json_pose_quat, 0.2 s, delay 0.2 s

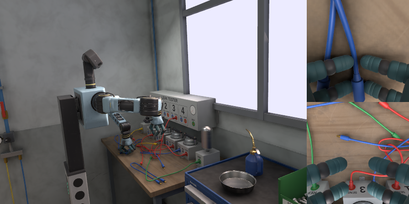R 398 -201 200, -1 0 -100, 1 100 0, 23, tips 18 -20 109, 19 20 109, -19 20 109, -19 -20 109. L 290 119 -8, 1 1 -100, 65 -76 0, 7, tips 19 10 109, 19 -12 109, -19 -14 108, -19 14 108. Base. Camera -235 -1498 674, 42 89 -17, 89 -44 -7
{"right": {"position": [0.398, -0.201, 0.200], "rotation": [0.005, -0.003, -1.000, 0.001], "gripper": 0.023, "thumb": [0.018, -0.020, 0.109], "index": [0.019, 0.020, 0.109], "middle": [-0.019, 0.020, 0.109], "ring": [-0.019, -0.020, 0.109]}, "left": {"position": [0.290, 0.119, -0.008], "rotation": [0.001, -0.937, -0.349, -0.007], "gripper": 0.007, "thumb": [0.019, 0.010, 0.109], "index": [0.019, -0.012, 0.109], "middle": [-0.019, -0.014, 0.108], "ring": [-0.019, 0.014, 0.108]}, "base": [0.000, 0.000, 0.000]}

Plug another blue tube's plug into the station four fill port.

{"right": {"rotation": [0.005, -0.003, -1.000, 0.002], "middle": [-0.019, 0.019, 0.109]}, "left": {"position": [0.290, 0.119, -0.011], "rotation": [0.003, -0.937, -0.350, -0.009], "gripper": 0.000, "thumb": [0.019, 0.002, 0.109], "index": [0.019, -0.006, 0.109], "middle": [-0.019, -0.015, 0.109], "ring": [-0.019, 0.016, 0.109]}}
